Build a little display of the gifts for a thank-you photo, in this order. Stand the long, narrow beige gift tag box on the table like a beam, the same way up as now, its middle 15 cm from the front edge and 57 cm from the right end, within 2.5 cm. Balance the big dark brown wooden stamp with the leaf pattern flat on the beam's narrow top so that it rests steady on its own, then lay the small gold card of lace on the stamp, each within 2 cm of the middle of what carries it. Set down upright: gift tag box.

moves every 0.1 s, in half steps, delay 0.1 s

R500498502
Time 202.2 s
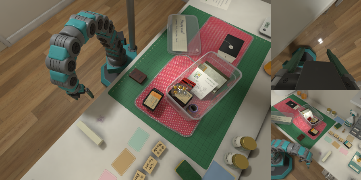C567 R422687318500600500401500490080e440609375

R500482500494496499500
R499458496487492498500
R501436494479488498500
R502424489475484497500
R505422483473482495500
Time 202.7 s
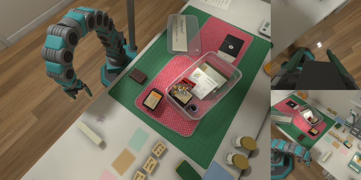C567 R423677317502599489401500483080e440606381

R505430475472480493500
R508440468474476491500
R509446462474476491500
R511454453476476490500
R514464446478474490500
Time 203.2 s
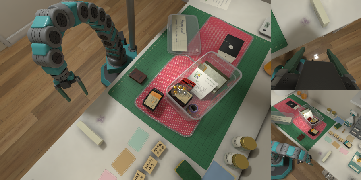C567 R425659308514593467407500463080e433602389

R515476440478474490500
R516482434478474490500
R519490431482472489500
R520500425484472489500
R519504427484474489500
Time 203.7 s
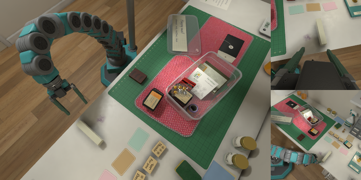C567 R429653291532584457420500440080e424607379

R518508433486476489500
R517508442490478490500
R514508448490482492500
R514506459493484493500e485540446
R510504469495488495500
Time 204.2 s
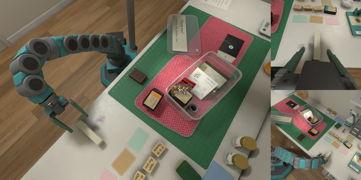C567 R434655274548576457434500425080e419620360

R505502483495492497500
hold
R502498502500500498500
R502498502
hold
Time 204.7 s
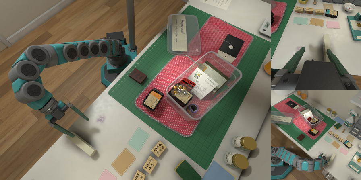C567 R435656271552574458437500422080e417625353

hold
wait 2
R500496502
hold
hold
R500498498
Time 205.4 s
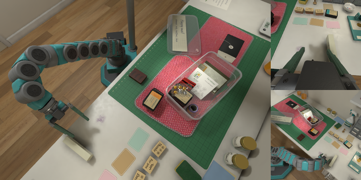C567 R435656271552574458437500422080e417625353

R490500478495506497500e487504496
R479506453490514492500e482512489
R467510435487518486500e477532476
R468514421485520485500e481542467
R472528428488518488500e488532478
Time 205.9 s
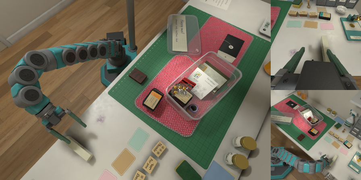C567 R431656262553569450432500427080e413629349

R487534443490514492500
R501540465493508495500
R511544482
R513538491
R511532496
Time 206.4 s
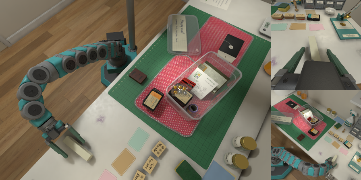C567 R428667248552561441425500434080e412635346

R506516499
R502506502
hold
hold
R502498502500502500460
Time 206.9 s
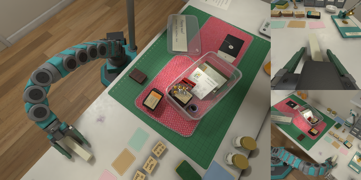C567 R430671247552561441425500434080e413635346

R502498502500500500460
R500496502500500500460
hold
hold
R500498502500500500460
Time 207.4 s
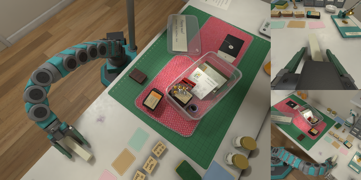C567 R430671247552562440424500435072e413635347

R500498502500500500460
hold
hold
hold
hold
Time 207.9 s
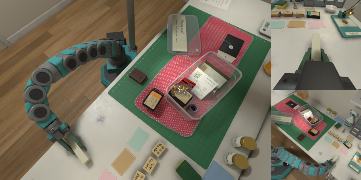C567 R430671247552562440424500435029e413635347

hold
hold
R502498502500500500490
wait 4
R500494502
R507472507
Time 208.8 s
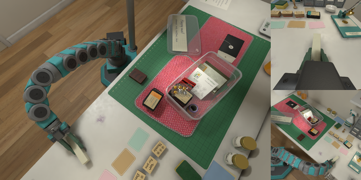C567 R430671247551562440424500435027e413635347

R519452517
R542452537498498500500
R559464554498496500500
R572478566500496500500
R576490567502496500500
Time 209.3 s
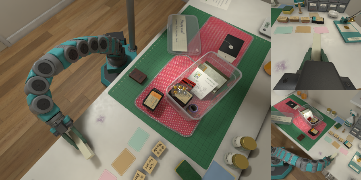C567 R438662254552561440425499434027e418626355

R576496569
R574500567502496502500
R567500560
R559504552502496500500
R547514544502496500500
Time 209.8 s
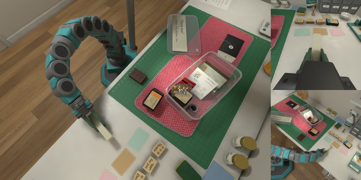C567 R459662272553561441426499432027e427615374

R537520536
R527524525
R518520517
R508512511
hold
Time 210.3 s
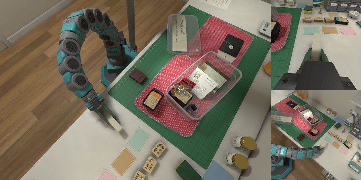C567 R468667281554561443427500431027e430614381

hold
hold
R500498502
R500502502
R498510502
R496514503
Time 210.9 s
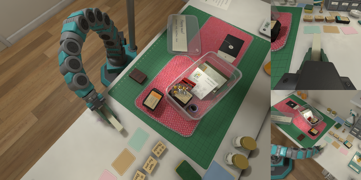C567 R468669281554562443427500431027e430614381

R498510502
R498504502
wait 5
R498500500
hold
hold
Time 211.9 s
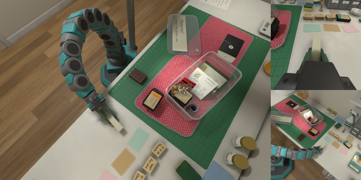C567 R468671281554562443427500431027e429615381

R498500500500498500540
R498500500500498500540
R500500502498500500540
R500500502498502500540
R500496502500500500540
R500496502500500500534
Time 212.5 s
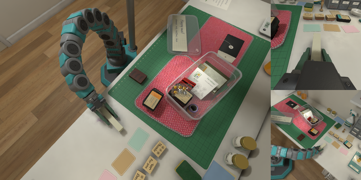C567 R468671281554561443428500431046e429615381

R498498502500500500500
R498498502
hold
hold
R498494502
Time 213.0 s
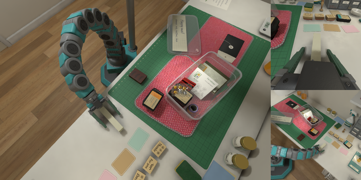C567 R468671281554562443428500431080e429615381

R490474510500500502500
R484450523503500504500
R486436543505500503500
R496438562507498505500
R519458578507496505500e532466559
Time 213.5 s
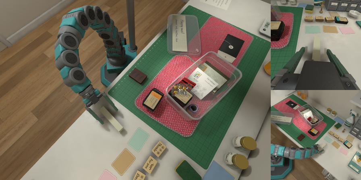C567 R465662286553564444428500431080e430610386

R542486590507494505500
R549498594507492507500
R551500596507492507500
R551500596509494506500
R551502596509494506500
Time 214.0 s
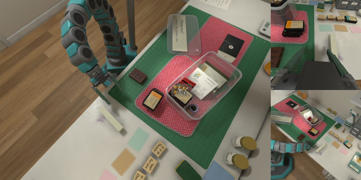C567 R475657309551569449431499428080e440603406

R551500594507492507500
R551502594509492506500
R545502587509494504500e544494561
R541502578507494505500
R535500565507494505500
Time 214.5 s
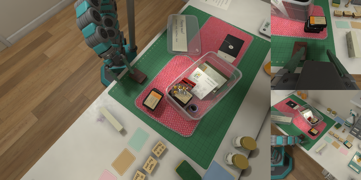C567 R488657334549575456434499425080e452601426

R529500556507494503500
R522504543507496503500
R519504533
R510500519
R501498506502498500500
